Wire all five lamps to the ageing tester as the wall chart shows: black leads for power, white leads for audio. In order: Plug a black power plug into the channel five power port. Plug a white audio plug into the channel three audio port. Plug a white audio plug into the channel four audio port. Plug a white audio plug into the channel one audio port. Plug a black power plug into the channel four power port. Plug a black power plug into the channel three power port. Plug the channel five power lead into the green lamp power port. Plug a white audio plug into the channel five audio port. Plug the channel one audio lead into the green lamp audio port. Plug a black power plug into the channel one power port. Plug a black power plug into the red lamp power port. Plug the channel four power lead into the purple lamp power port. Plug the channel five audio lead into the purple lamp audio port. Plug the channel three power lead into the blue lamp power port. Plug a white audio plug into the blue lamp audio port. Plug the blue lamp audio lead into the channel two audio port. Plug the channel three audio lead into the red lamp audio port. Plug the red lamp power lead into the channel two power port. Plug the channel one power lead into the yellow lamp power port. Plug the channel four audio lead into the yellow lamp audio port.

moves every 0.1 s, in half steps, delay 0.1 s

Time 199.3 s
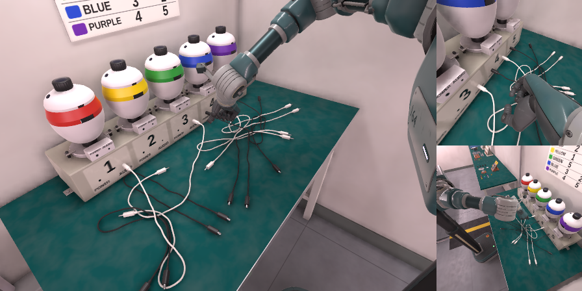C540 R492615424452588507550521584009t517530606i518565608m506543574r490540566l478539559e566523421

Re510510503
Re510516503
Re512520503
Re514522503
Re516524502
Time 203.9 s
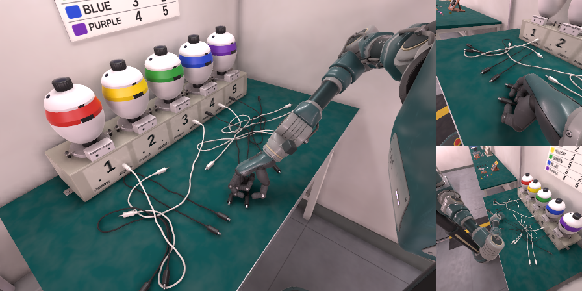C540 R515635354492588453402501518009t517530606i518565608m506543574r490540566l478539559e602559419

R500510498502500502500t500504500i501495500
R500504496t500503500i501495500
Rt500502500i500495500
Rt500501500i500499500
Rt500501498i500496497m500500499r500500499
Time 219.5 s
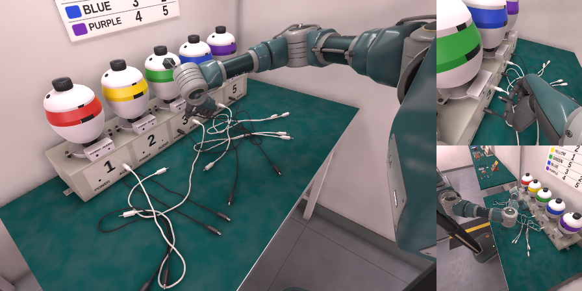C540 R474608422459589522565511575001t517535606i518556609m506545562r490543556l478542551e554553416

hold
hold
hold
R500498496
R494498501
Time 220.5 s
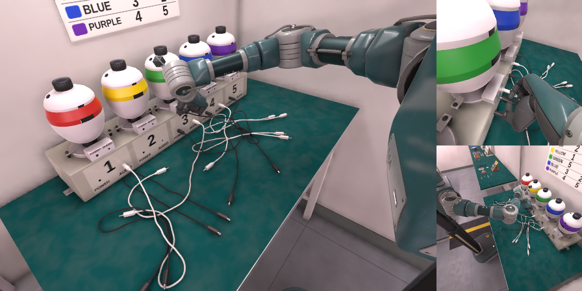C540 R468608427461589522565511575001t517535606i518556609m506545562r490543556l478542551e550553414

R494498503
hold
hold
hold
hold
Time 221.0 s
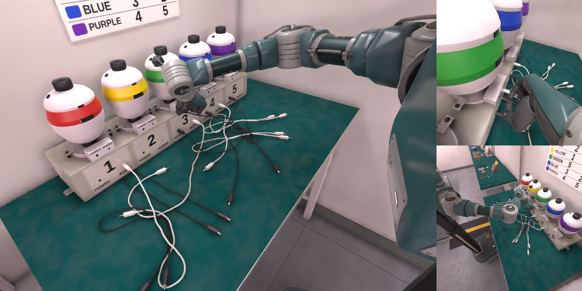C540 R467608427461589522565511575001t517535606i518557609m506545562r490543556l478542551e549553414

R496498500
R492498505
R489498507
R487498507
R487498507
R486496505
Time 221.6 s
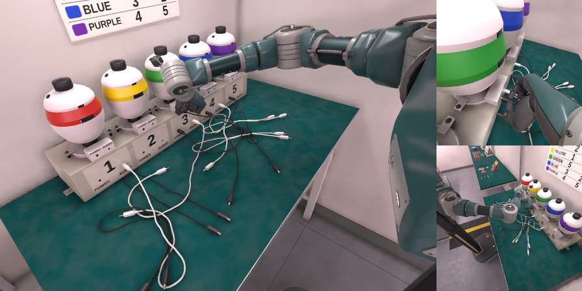C540 R466609428461590522566511575001t516536606i518557609m506545562r490543556l478542551e548553413

R487496507
hold
R490496503
R490498503
hold
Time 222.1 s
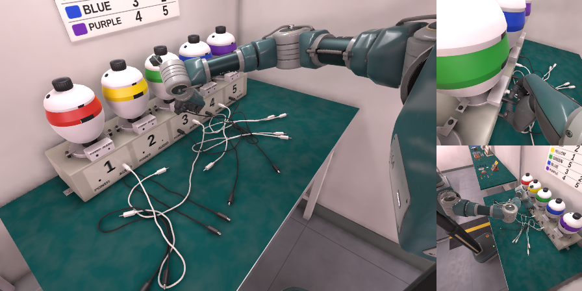C540 R466609429461590522566511575001t516536606i518557609m506545562r490543556l478542551e547553413

R490498503
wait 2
R498498498t503513493i503486492
R503498494t501500500i500499500
R505498491t500499500i500501500
Rt500498500i500502500
Rt500497500i500501499
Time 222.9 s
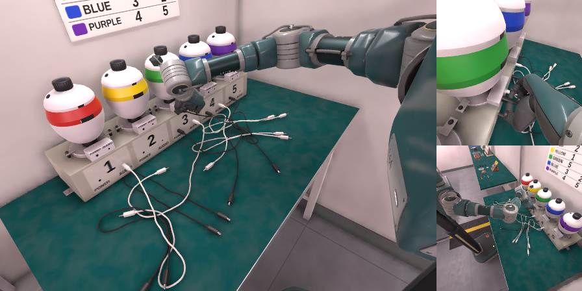C540 R466608429460589522565511575002t516535606i518559609m506545562r490543556l478542551e548553414

R503496494t500499500i500499500
R515478489t500494500i499506499m500499502r500499502l500499501
R528456481t501493501i499509498m500498507r500498504l500499504
R555444463t501495500m500498507r500497505l500499503
R580448452i500502499m500499507r500499506l501499505e557470527
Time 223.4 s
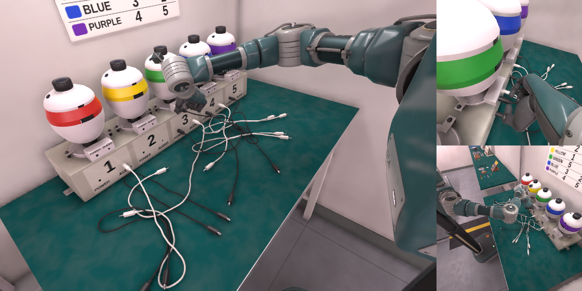C540 R468605427460589522565511575011t516529606i517565608m506544565r490542558l478541552e550551415

R608474470t501500500i500499500m500500505e583468532
R625498502r500500504l500500503
R632520532m500501502l500500502
R627528546500504498500r500500502
R617530551500516498500m500500501r500500501
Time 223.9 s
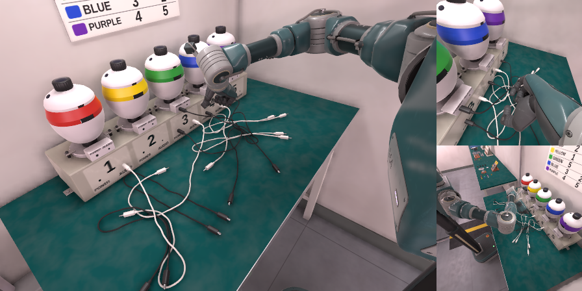C540 R494600424460589522565511575013t517527606i517567607m506543573r490540565l478540558e572546422

R607528550502534498500l501500501
R597526545502550498500
R588526544504560498500l500499501
R580524543504564496500
R576522541504566496500
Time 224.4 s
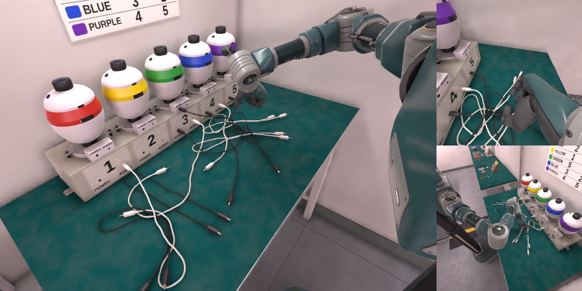C540 R520607437469589534585509552013t517527606i517567608m506543574r490540566l479539559e591545423

R572522539502568496500
R570522538502570496500l501500500
R568524538501570494500
R568524540501568494500
R568528542502568496500
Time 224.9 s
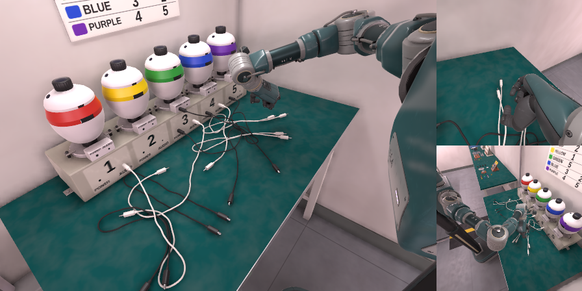C540 R539613448497589545600505496013t517527606i517567608m506543574r490540566l479539560e592547422

R570530542502566496500
R570536542500562496500
R566542540500556496500
R551552531500546496500e478518498
R534556519500536498500
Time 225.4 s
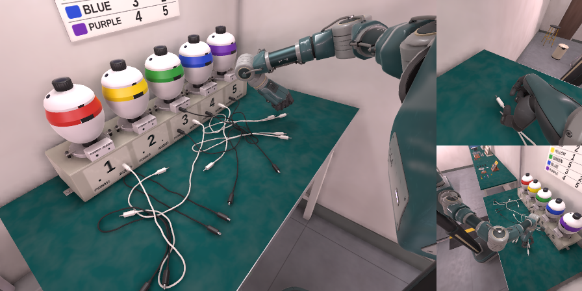C540 R558622459525589539583502444013t517527606i517567608m506543574r490540566l479539560e591551422

R515550509500520500500
R506540501500510500500
R502522498
hold
hold
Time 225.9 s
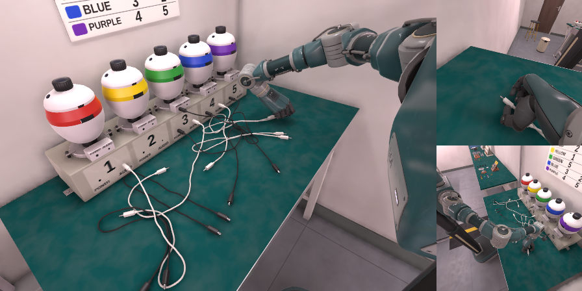C540 R562634462533588533571500430013t517527606i517567608m506543574r490540566l479539560e586555421

R500498496
hold
hold
R500500496500496500500
R497504494500494500500
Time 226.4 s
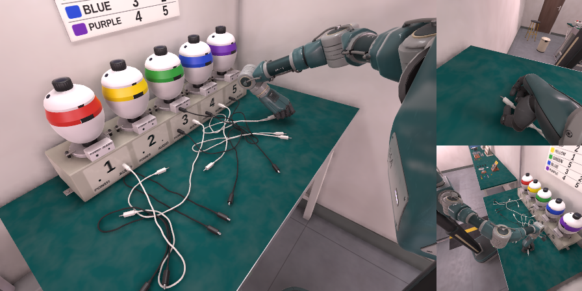C540 R562634462532588534572500430013t517527606i517567608m506543574r490540566l479539560e586555421

R499514494
R500520496t500503500i500497500
R502518498t500505500i500495500
R500510498
R502504496i500495500
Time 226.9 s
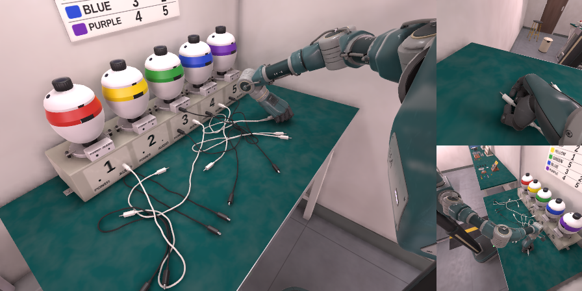C540 R562638461532588534573500432008t517531607i518564608m506543574r490540566l479539560e585557421

R502500496i501495500
Rt500501500i501495500
Rt500502500i501495500
Rt500503500i500497500
Rt500502498i500497498m500500499r500500499
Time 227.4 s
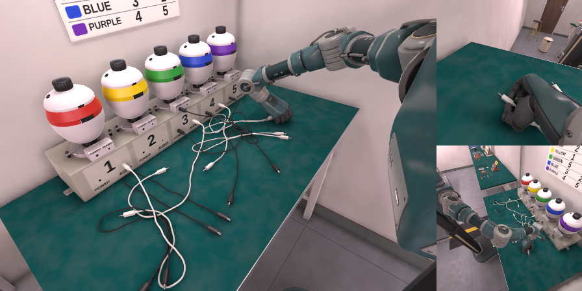C540 R562638461532588534573500432002t518533607i519558609m506543574r490540566l479539560e584557421

Rt501506497i501494496m500500497r500500497l500500498
R502496498t501509495i502491494
R502484498t501504498i501495497m500500497r500500497l501500497
R502468498t501502499i501497498m500500497r500500497
R502446498m500500497l501501497
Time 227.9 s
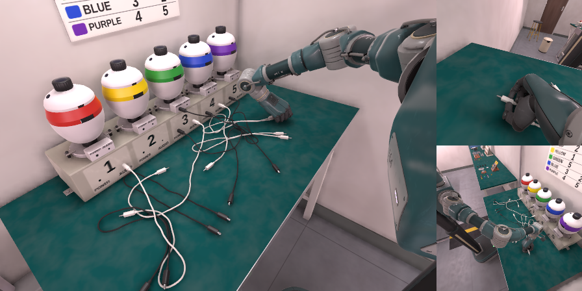C540 R562636461532588534573500432000t517535605i519556607m507543570r490540563l479539557e585557421

R500434496m500500497r500500497
R500450496t500504499i500494498m500500497l500500498
Rm500500497r500501497l500500498
Rm500500497l500500498
Ri501495497r500501498l500501498
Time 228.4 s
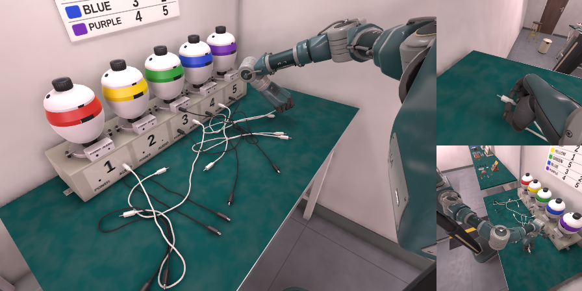C540 R562626461531589534573500432000t517535606i518556608m507544566r490541559l479540553e589552422

Rm500501498r500501498
Rl500501499
R500494500t501505498i501494496m500501499r499501499l500501499
R493474507500498500500t502509496i502490494r499501500l500501500
R480456518500494500500t502510495
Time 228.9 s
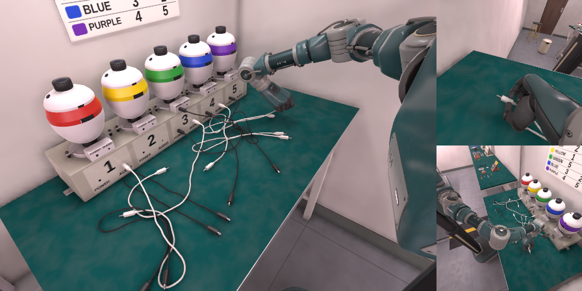C540 R562626462532588534573500432001t517535606i519556608m507545563r490542556l478541551e589552422

R455456538500476500500t502511495i502489493r500501500
R437470556498454500500r500501499l500500499
R428482563498436498500t502514493i501486491
R432488563498430498500t504516491i498485489
R435492558500426498500t505519489i499483488
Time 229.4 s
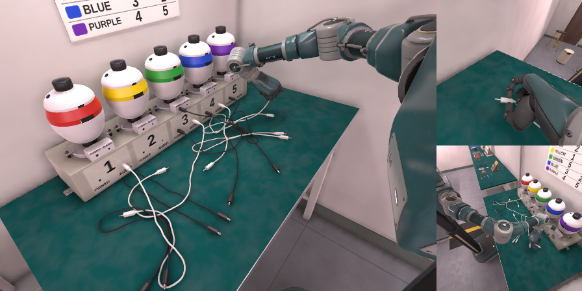C540 R548618474520589541591499459000t516535606i522555608m507545563r490543556l478542551e581551422

R439494558500424498500t505520488i503480486
R441496556500422498500t505522486i505479483
R447498555500422498500t504523485i505478482
R475506538500422498500
R506514520500422498500
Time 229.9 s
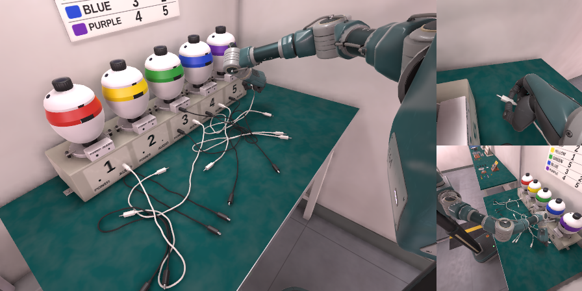C540 R533618489493590544597497522000t517536606i519555608m507545563r490543556l478542551e578549422

R538530496500424498500
R543540484500430500500
R516544497500442500500
R480540520500454500500
R459528532500470500500
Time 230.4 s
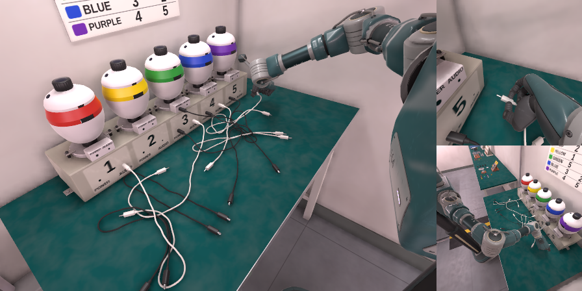C540 R537626490472590534570495571000t517536606i519555608m507545563r490543556l478542551e599546422

R466516525500484500500e468508503
R481502512500494500500
Rt503520488i504481485m500501499
Rt503516492i503484489m500501498r500501499l500501499
R502498498t502511495i502488492
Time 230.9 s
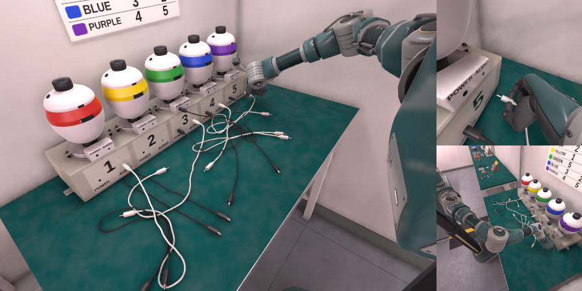C540 R530629494469590530562495578000t517536606i519555608m507545562r490543556l478542551e593548422

Ri502489492
Rm500500501l501500501
hold
R502498498
hold
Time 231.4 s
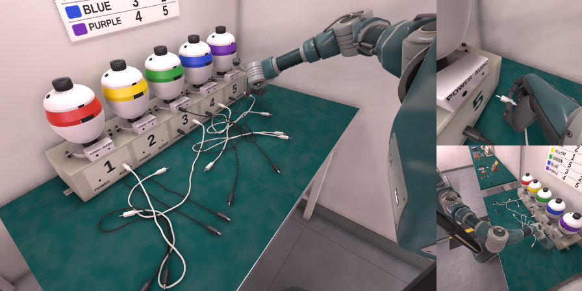C540 R530629494469590530562495578000t518535606i520555608m507546562r490544555l478542550e593548422

hold
hold
hold
hold
hold
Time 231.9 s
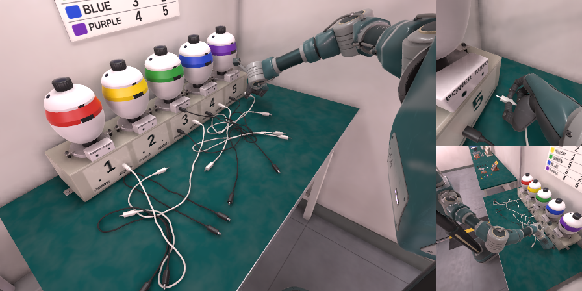C540 R531629494469590530562495578001t518535606i521555608m507546562r490544555l478542550e593548422

Rt503511495i501488492r500499501
hold
hold
Ri502489493
hold
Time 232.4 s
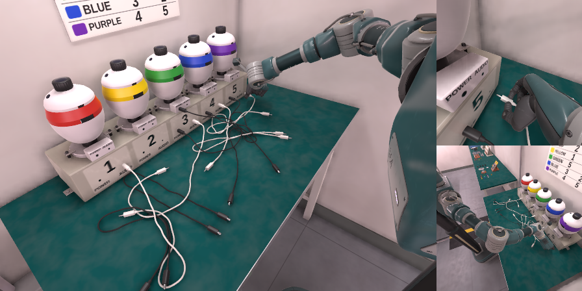C540 R531629494469590530562495578001t519535606i519555608m507546562r490543556l478542551e593548422

hold
Ri498488491
hold
hold
hold
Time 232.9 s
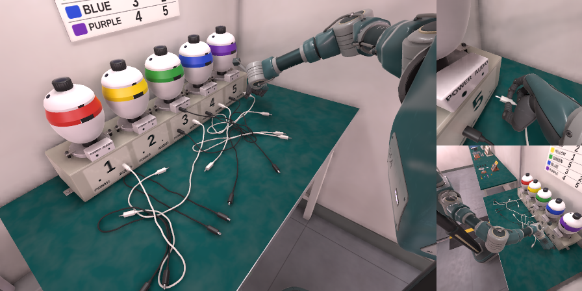C540 R531629494469590530562495578001t518535606i521555608m507546562r490543556l478542551e593548422

R500496498503508486500
R500494500504516474500
R496494500503520468500t504513493
R498496500501518472500t504516492i502485489
R498496498500512482500t503512495i500489492r500500499
